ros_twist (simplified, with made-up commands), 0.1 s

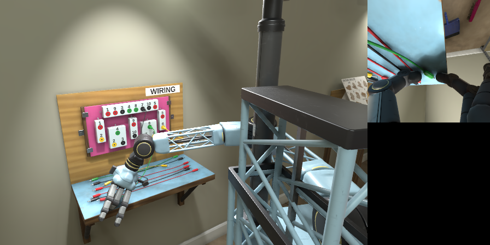R -531 544 746, -56 -4 -83, 8 -100 -1, 30, tips 0 -28 158, 30 125 157, 0 26 160, -30 125 157. Base. Camera -375 -359 1342, 16 94 -29, 98 -17 -1

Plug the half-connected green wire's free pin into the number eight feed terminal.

twist: {linear: {x: -0.011, y: 0.016, z: -0.001}, angular: {x: 0.00, y: 0.00, z: 0.00}}
gripper: {position: 0.024}
thumb: {thumb_x: 0.000, thumb_y: 0.020, thumb_z: -0.002}
index: {index_x: 0.000, index_y: 0.000, index_z: 0.000}
middle: {middle_x: 0.000, middle_y: -0.025, middle_z: -0.001}
ring: {ring_x: 0.000, ring_y: 0.000, ring_z: 0.000}
cmd_vel: {linear: {x: 0.000, y: 0.000}, angular: {z: 0.00}}
